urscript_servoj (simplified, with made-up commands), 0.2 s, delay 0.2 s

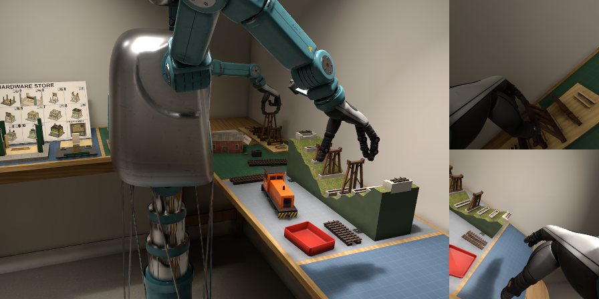R joints 11 132 -31 129 85 -17 42, 372 -428 307, 0 0 -100, 100 0 0, 96, tips 15 -12 123, 21 106 124, 4 106 125. L joints 62 58 -54 43 82 -47 -15, 563 602 164, 1 0 -100, -99 -14 -1, 37, tips 15 -10 125, 15 -80 126, 6 -44 72. Torso joints 397. Base. Camera -95 -1207 608, 22 92 -32, 97 -23 2
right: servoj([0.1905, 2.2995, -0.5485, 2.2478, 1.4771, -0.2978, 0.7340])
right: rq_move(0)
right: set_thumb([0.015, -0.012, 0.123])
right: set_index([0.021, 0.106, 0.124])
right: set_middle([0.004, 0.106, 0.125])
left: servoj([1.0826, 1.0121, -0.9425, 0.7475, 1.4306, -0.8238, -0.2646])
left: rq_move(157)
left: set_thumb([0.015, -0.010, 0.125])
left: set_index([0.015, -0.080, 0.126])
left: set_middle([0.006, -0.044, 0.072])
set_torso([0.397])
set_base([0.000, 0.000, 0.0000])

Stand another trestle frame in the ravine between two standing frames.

right: servoj([0.1901, 2.3016, -0.5488, 2.2474, 1.4816, -0.2959, 0.7306])
left: servoj([1.2287, 1.1252, -1.0384, 0.9911, 1.3660, -0.9572, -0.0491])
left: rq_move(197)
left: set_thumb([0.016, -0.024, 0.124])
left: set_index([0.016, -0.067, 0.124])
left: set_middle([0.006, -0.044, 0.067])
